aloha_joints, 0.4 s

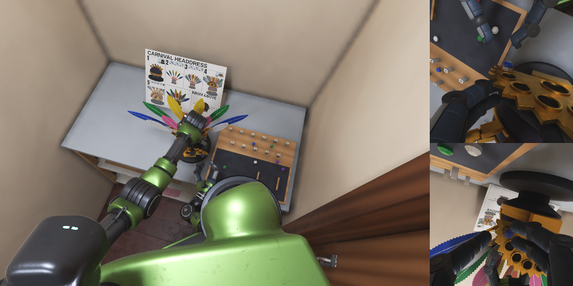R joints -30 -22 86 -96 -91 5, 423 -277 905, 92 -36 -17, 29 89 -34, 24, tips 0 -21 145, 12 20 146, -12 20 146. L joints -50 49 36 -17 -95 -59, 499 -282 944, -10 -33 -94, 30 89 -34, 0, tips 0 7 142, 12 -6 147, -12 -8 147. Torso joints 723. Base. Camera 33 -152 2022, 39 -17 -91, -39 -92 0
[-0.866, 0.851, 0.633, -0.303, -1.655, -1.024, 0.00, 0.000, 0.007, 0.142, 0.012, -0.006, 0.147, -0.012, -0.008, 0.147, -0.515, -0.392, 1.501, -1.668, -1.588, 0.086, 0.19, 0.000, -0.021, 0.145, 0.012, 0.020, 0.146, -0.012, 0.020, 0.146, 0.723, 0.000, 0.000, 0.000]

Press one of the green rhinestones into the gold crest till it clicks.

[-0.866, 0.850, 0.635, -0.303, -1.656, -1.025, 0.00, 0.000, -0.019, 0.126, 0.012, 0.015, 0.134, -0.012, 0.015, 0.134, -0.203, -0.455, 1.842, -1.181, -1.372, -0.538, 0.19, 0.000, -0.022, 0.145, 0.012, 0.020, 0.146, -0.012, 0.020, 0.146, 0.723, 0.000, 0.000, 0.000]
